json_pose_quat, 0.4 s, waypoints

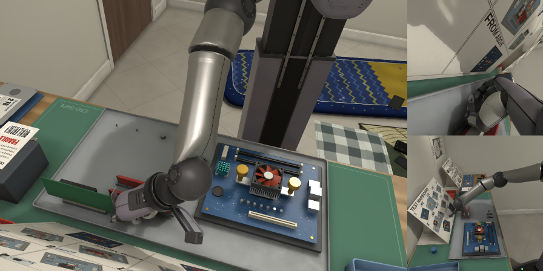R 539 -450 805, -30 -6 -95, 21 -98 0, 7, tips 15 25 90, 15 52 92, 6 37 54, -8 35 49. Base. Camera 832 -347 1361, -69 4 -73, 0 100 6
{"arm": {"position": [0.539, -0.450, 0.805], "rotation": [0.015, 0.982, 0.104, -0.155], "gripper": 0.007, "thumb": [0.015, 0.025, 0.090], "index": [0.015, 0.052, 0.092], "middle": [0.006, 0.037, 0.054], "ring": [-0.008, 0.035, 0.049]}, "base": [0.000, 0.000, 0.000]}

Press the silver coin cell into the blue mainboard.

{"arm": {"position": [0.538, -0.449, 0.814], "gripper": 0.003, "thumb": [0.015, 0.028, 0.089], "index": [0.015, 0.049, 0.090], "middle": [0.006, 0.037, 0.056], "ring": [-0.008, 0.035, 0.050]}}
